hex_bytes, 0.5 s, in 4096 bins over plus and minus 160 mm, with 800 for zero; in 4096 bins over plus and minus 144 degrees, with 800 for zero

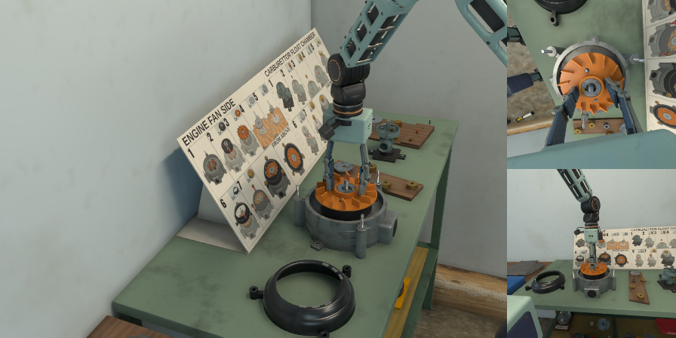R 171 686 1103, 0 100 0, -90 0 43, 62. Base. Camera 807, -3 50 87, 100 6 0

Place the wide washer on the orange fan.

80080080080080080091B800800800
